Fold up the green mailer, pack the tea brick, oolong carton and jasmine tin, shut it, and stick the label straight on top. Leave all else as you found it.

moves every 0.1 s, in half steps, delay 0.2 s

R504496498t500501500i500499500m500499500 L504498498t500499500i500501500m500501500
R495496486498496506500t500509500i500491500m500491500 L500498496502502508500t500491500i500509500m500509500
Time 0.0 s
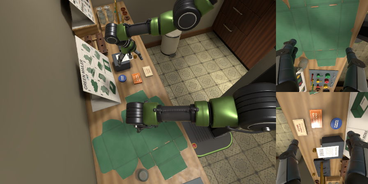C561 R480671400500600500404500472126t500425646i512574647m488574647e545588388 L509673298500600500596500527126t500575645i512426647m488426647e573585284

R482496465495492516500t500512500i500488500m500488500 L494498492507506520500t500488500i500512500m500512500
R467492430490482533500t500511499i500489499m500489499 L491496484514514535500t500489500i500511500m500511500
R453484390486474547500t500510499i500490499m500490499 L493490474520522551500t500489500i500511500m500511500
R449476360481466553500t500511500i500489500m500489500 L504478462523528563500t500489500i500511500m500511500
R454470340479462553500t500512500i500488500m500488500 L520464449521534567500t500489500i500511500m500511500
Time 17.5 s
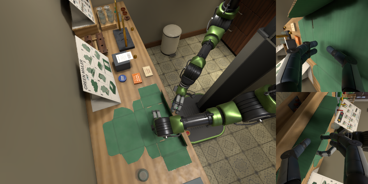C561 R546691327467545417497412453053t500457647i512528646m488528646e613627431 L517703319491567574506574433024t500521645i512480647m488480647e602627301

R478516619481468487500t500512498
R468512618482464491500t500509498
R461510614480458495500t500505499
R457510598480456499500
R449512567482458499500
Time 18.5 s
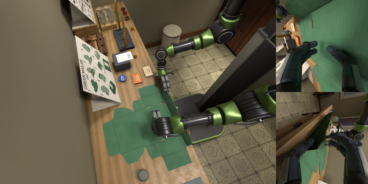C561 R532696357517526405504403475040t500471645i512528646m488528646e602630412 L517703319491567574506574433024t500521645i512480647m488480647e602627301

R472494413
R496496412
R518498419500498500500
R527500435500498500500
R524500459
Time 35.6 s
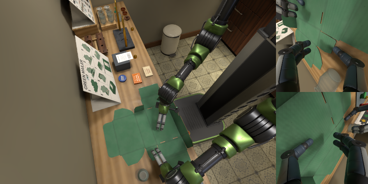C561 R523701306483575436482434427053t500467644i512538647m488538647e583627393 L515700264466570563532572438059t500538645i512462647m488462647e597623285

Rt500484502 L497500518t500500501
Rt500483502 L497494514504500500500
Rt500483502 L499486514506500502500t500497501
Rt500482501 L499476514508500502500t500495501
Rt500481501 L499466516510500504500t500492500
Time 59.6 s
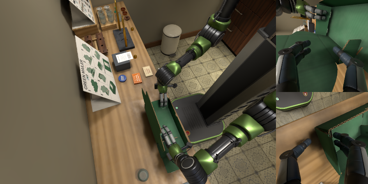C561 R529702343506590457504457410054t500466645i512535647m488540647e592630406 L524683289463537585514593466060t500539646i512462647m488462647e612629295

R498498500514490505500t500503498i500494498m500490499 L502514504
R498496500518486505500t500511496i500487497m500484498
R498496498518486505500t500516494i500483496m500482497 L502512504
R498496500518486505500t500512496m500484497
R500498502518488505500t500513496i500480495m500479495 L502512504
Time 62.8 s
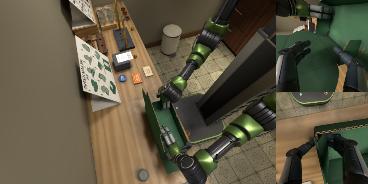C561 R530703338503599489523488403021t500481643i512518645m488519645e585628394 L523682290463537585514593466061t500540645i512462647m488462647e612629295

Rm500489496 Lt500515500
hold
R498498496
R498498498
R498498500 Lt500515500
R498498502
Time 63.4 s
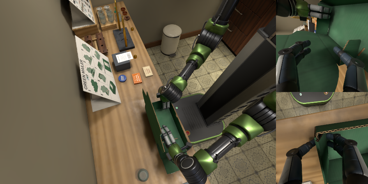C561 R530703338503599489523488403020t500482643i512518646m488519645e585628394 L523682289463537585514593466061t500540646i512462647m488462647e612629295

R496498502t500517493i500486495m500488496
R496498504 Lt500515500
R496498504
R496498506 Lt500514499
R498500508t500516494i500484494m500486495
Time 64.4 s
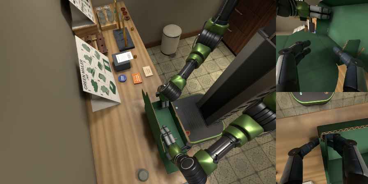C561 R529704340503599488523488404014t500487642i512518646m488519646e585628395 L524682289463536585514593466060t500539646i512462647m488462647e612629295

hold
hold
L504496506t500515499
Rt500511496i500483493 L504480506
R502500506t500512496i500482493m500483494 L502466510504498500500
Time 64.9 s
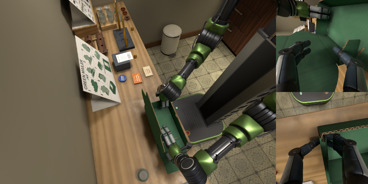C561 R529703340503599488523488404013t500488642i512517646m488518646e585628395 L524682289463537585514593466061t500540645i512462647m488462647e612629295

R500498506 L499460520504496500500t500509500
L490462549508492504500t500498501
R502498504 L482470581510488506500t500489501
R502500504 L471480610512488505500t500488500
L466488628510490506500t500491500
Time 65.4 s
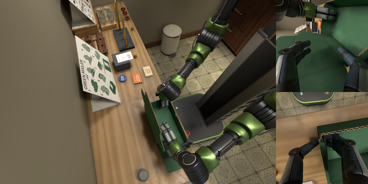C561 R529703341503599488523488404012t500487643i512515646m488516646e586628396 L522676296459533585514594470069t500548646i512462647m488462647e616630298

R500500504 L463496638508492504500
R500500504 L461502642506494504500
L461502640
L463504636504496502500
L469506612502496502500
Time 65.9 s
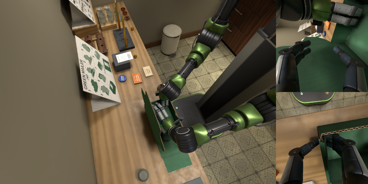C561 R529704342503599488523488404011t500487643i512515646m488516646e586628396 L514674323454527584513596476060t500540646i512462647m488462647e620630303

L478512583
L488522547
L495532522
L500536506
L502534500
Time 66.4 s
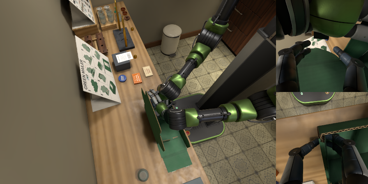C561 R529704342503599488523488404011t500487643i512515646m488516646e586628396 L509678339452526584513596477060t500540646i512462647m488462647e619630304

L502530498
Rt500513495i500483493m500484493 L502526498
L500522498500500500500t500512501
Lt500517502
Rt500514495 L500514500t500521502
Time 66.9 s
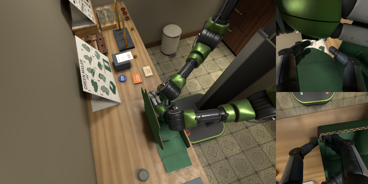C561 R529704342503599488523488404007t500488643i512512645m488513645e586628396 L510682339452526584513597477046t500526644i512462647m488462647e617630304

Lt500524502
Lt500527502
Ri500485493m500487494 Lt500529501
Lt500532501
Lt500534500
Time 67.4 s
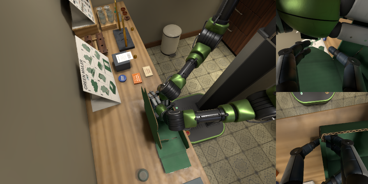C561 R529704342503599488523488404004t500490643i512511645m488511644e586628396 L510682339452526584513597478047t500527644i512462647m488462647e617630304

Lt500535500
Lt500537499
Lt500538498
Rt500512496i500487494m500488495 L502520500t500540498
R500496502t500511496m500489495 L502524500t500540497
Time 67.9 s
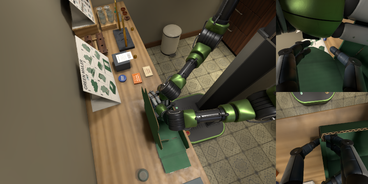C561 R529704342503599488523488404004t500490643i512510645m488511644e586628396 L510681339452526584513597478051t500530644i512462647m488462647e617630304

Rt500510496 L502530500t500540497
R500498504i500488495m500490496 L502534500t500540497
Rt500510496 L502538500
R498498504m500489495 L502540500
Ri500487494 L502542500
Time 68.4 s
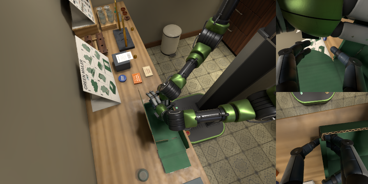C561 R529704342502599488523488404004t500490644i512511646m488511645e586628396 L510682339452526584513597477051t500531645i512462647m488462647e617630304

R498500504 L502542500
R496502500 L496500500500500500500t500540499i500504500m500504500
Lt500541499
Lt500540498
hold
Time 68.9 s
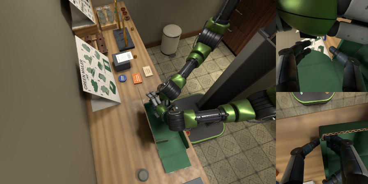C561 R529704342503599488523488404004t500490644i512511646m488511645e585628396 L510681339452527583514596477052t500534646i512465647m488465647e617630304

hold
L498506502t500529497
L498498502t500527497
L498490502
L500488498t500521498
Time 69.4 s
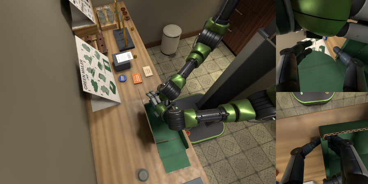C561 R529704342503599488523488404004t500490643i512511646m488511645e585628396 L509679339452527583514596477059t500542646i512466647m488466647e617630304

L507492484t500516499
L516496463t500510499
L529498437t500505500
L538496414t500501500
L540494406t500493500
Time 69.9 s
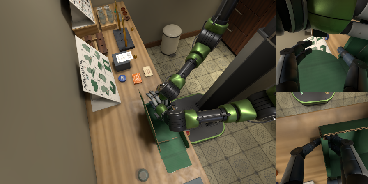C561 R528704342503599488524488404004t500490643i512511646m488512645e586628396 L510677334452526584514597478070t500553646i512466647m488466647e619630304

L536492414t500483500
L525494443t500483500
hold
hold
hold
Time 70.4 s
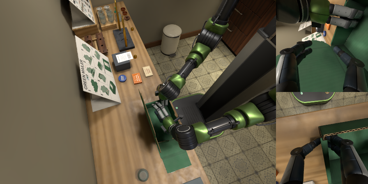C561 R528704342503599488523488404004t500490643i512511646m488512645e586628396 L517676319452526584513597478054t500537646i512466647m488466647e622630303

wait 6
Rt500504499i500493498m500494498
Rt500499500i500499500m500499500
Rt500499500i500501500m500501500
Rt500498500i500503500m500503500
Rt500497500i500504500m500504500 L502498502
Rt500491500i500509500m500509500
Rt500490501i500509500m500508501
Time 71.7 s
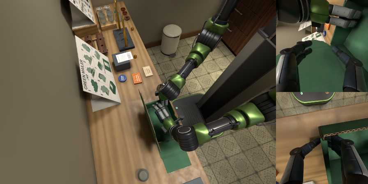C561 R528704342503599488523488404010t500487644i512514646m488515646e586628396 L517676319452526584513597477053t500535646i512466647m488466647e622630303

Rm500505501
Rt500496501
Rt500498501m500501500
hold
hold
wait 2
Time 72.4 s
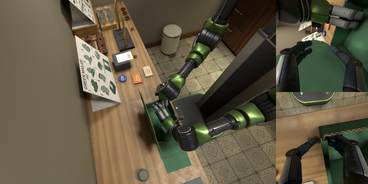C561 R528704342503599488523488404029t500476645i512523646m488523646e586628396 L517676319452526584513597477053t500535646i512466647m488466647e622630303

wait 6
R504498502
R504498504
hold
R502498502
hold
hold
R500488502496498504500t500491500i500509500m500509500 L513494485494500498500t500504500i500496500m500496500
R502474502492496506500t500484500i500515500m500515500 L524486467488500497500
R502446504490494506500t500486500 L545476440480500493500
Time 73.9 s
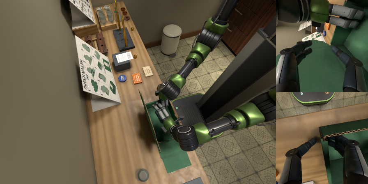C561 R529704342503599488524487404033t500475646i512525646m488524646e586628396 L517676318452527583514596477054t500536646i512466647m488465647e623630303

R502420504490494506500i500508500 L562472421476500493500
R502396506490492506500 L582476412480500493500
R500386506490492508500 L600488411488498495500
R500404506490494508500 L612500414496498496500
R500434504490496506500 L622508418502496498500
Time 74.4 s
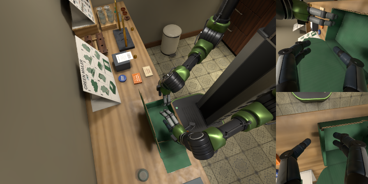C561 R529687342498598481529482406059t500461646i512537646m488537646e591630402 L530672303453540579518592464060t500539646i512462647m488462647e629630306

R504462498492498502500 L626512420504496498500
R503478486490500498500 L624512424506496500500
R496488454480506493500 L611510433
R486496423467512488500 L593510443504498500500
R477500397459516484500 L562508463
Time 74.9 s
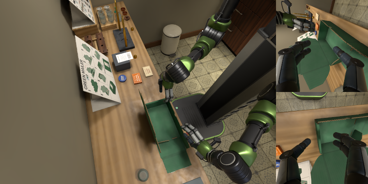C561 R529678340497596473530475408059t500461646i512538646m488537646e592630404 L555674286451538578519592467060t500539646i512462647m488462647e634630314

R477508389453518482500 L533504480
R483532397453516484500 L514500493
R490556412455514486500
R499576434461512488500
R504580450468510492500
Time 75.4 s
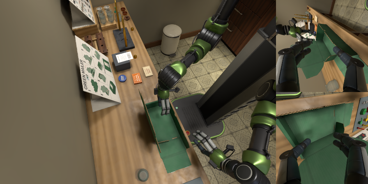C561 R525682318503584445516446418060t500461646i512538646m488537646e585628397 L562675281451538578520593468060t500539646i512462647m488462647e633630315

R505576470478508493500
R503566484490506494500
R502556496498504496500
R500548498502504498500
R500538500504504498500
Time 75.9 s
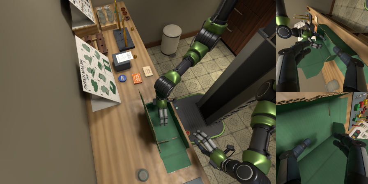C561 R525697311504575434508434426060t500461646i512538646m488537646e583628395 L562675281451538578520593468060t500539646i512462647m488462647e633630315

R500528500506504498500
R502520502
Rt500495501
Rt500492501
Rt500490502
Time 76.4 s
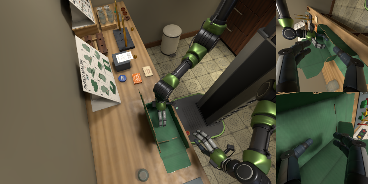C561 R524702311504577436506436423053t500468644i512538646m488537646e581627393 L562675281451538578520593468060t500539646i512462647m488462647e633630315

Rt500488502
Rt500487502
Rt500485502
Rt500484502
Rt500483502 L500500498
R504512500t500482502
Rt500482502
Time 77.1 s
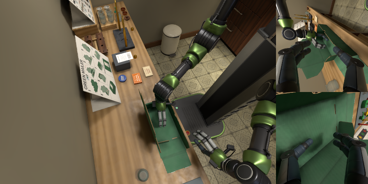C561 R524701311504577437506437423054t500466645i512538646m488537646e581627393 L562675281451538578520593468060t500539646i512462647m488462647e633630315

Rt500481501
Rt500480501
Rt500480501
Rt500479501
Rt500478500 L502500500
Rt500478500 L508502500502500500500
Rt500477500 L512518497
Rt500477500 L510542496506502502500
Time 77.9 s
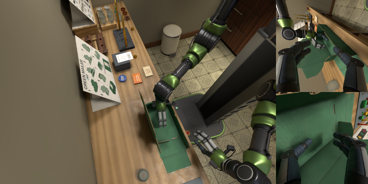C561 R524701310504577436506436423056t500464645i512538646m488537646e581627393 L563675281451538578520593468060t500539646i512462647m488462647e633630315

Rt500476500 L504568494508504506500
L496586494510506508500
Rt500475500 L484586491510508508500
L465570488510514506500
Rt500475499 L445546487508520504500
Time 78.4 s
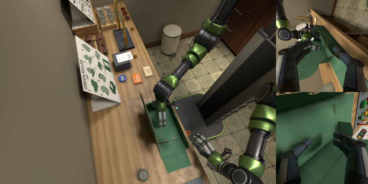C561 R524700310504577436506436423057t500463646i512538646m488537646e581627393 L564688280452531582515595474060t500539646i512462647m488462647e630630310

Rt500475499 L423522488506524502500
L412504500502524502500
Rt500474499 L409496518500518500500
L420494542
L435496561500506500500t500500499
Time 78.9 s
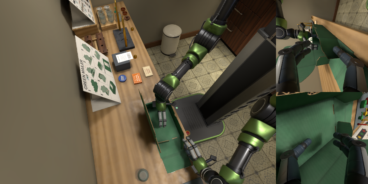C561 R524700310504577437506436423058t500462646i512538646m488537646e581627393 L549693279465526590510597476060t500539646i512462647m488462647e618630295

Rt500474498 L458498576500504500500
Rt500473498 L482500585500508500500
L504502584500510500500
L522502573500514500500
L529502557500514500500
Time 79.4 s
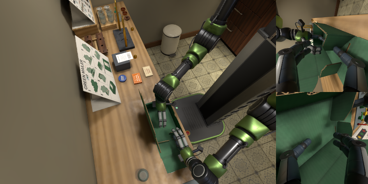C561 R524700310504577436505436423059t500462645i512538646m488537646e581627393 L542693293470526592509597475060t500539645i512462647m488462647e618630298

Rt500473498 L528504541500512500500
L513502515t500499501
L491500484500496500500
Rt500473498 L478496451500490498500
L472494415496486498500
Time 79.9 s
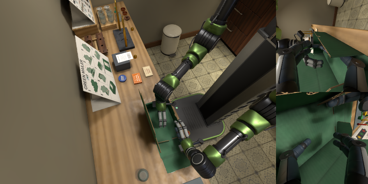C561 R524700310504577436505436423059t500461645i512538646m488537646e581627393 L545693300476526593507596474060t500539646i512462647m488462647e622630301

L485490397488486497500
Rt500472498 L505488396478488493500
L520486415476492491500t500501500
L519490447482494493500
L513494473488498495500
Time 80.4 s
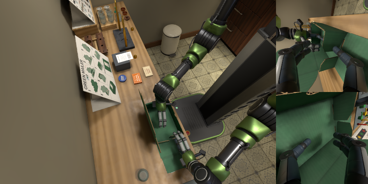C561 R524700310504577436505436423059t500461645i512538646m488537646e581627393 L543692281468536588512593466059t500539646i512462647m488462647e618630296

hold
L502498498498500498500
hold
hold
hold
hold
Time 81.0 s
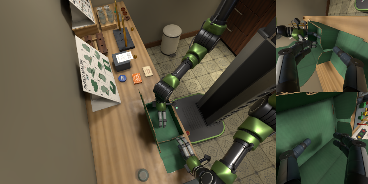C561 R524700310504577436505436423059t500461645i512538646m488537646e581627393 L545691278468541586515591462060t500539646i512462647m488462647e618630296

L498500502
L496502502
hold
hold
L498500502
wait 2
L499502482494500498500
L498504460486502495500
L496506424474502491500
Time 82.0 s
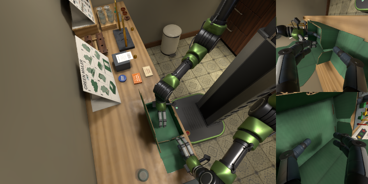C561 R524700310504577436505436423059t500461645i512538646m488537646e581627393 L545691277468541585515591462060t500539646i512462647m488462647e618630296

L495510398465504488500
L494512380459504486500
L494518380459504484500
L493526406465504488500
L495536438476502491500
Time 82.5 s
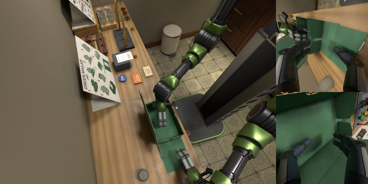C561 R524700310504577436505436423059t500461645i512538646m488537646e581627393 L544694257474562574520579442060t500539646i512462647m488462647e612628288

L497538472484502495500
L496532496
L493520516496500498500
L491510528
L490506535t500501500
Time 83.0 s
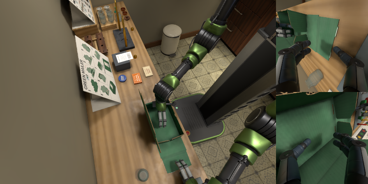C561 R524700310504577436505436423059t500461645i512538646m488537646e581627393 L544700249478571567522571433059t500538646i512462647m488462647e608627285

L492504532t500502500
L493502524t500503500
L495500520
L497494516
L497486516
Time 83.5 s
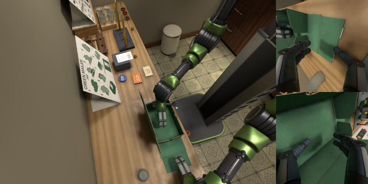C561 R524700310503577436506436423060t500461645i512538646m488537646e581627393 L542700253478572566523569432062t500541645i512462647m488462647e610627288

L497476516
L497466516t500495501
L495462520t500492501
L493460524t500490500
L492460534t500488500
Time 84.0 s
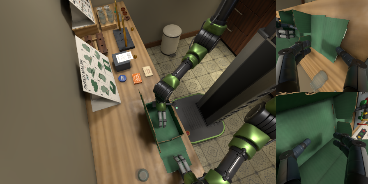C561 R524700310504577436505436423060t500461645i512538646m488537646e581627393 L542695254478572566523569432068t500547646i512462647m488462647e611628289

L490460541t500487499
Rt500475499 L486464551t500487499
L486470551t500486499
L493482528t500487500
Rt500476499 L504496494508500502500
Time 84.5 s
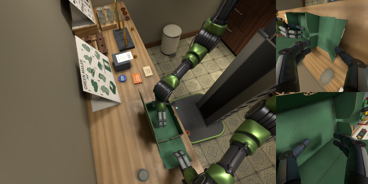C561 R524700310503577437506437423061t500459645i512538646m488537646e581627393 L540686260478573565523568431058t500538645i512462647m488462647e613629293

Rt500476499 L516514455510500504500t500498501
Rt500476499 L523526435512500505500t500505501
L523526445510500504500t500508501
L514518465t500507500
L507510486
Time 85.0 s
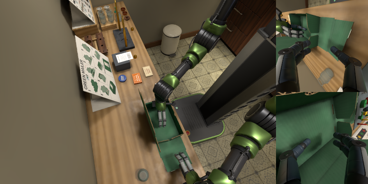C561 R524700310503577437506437423060t500460645i512538646m488537646e581627393 L543689254477568570521573436055t500535646i512462647m488462647e611628288

Rt500476499 L502504496500500500500t500502500
Lt500501500
Rt500477499
hold
hold
L500514500502500500500
